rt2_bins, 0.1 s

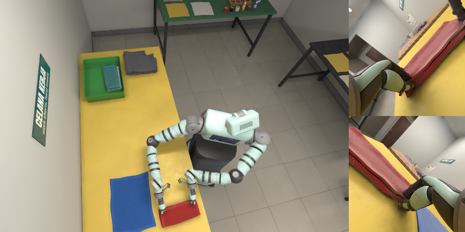R 621 -313 19, 31 14 -94, 86 38 34, 4, tips 13 28 105, 18 44 106, 3 45 105. L 528 -133 20, 32 13 -94, -87 -36 -34, 1, tips 13 -34 105, 17 -47 106, 4 -47 105. Base. Camera 761 -346 1532, -50 -2 -87, -19 98 9

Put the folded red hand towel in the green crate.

0 128 128 129 128 128 128 255 128 128 128 128 128 128 128 128 128 127 127 130 128 128 128 165 128 132 128 128 125 128 128 126 128 128 128 128
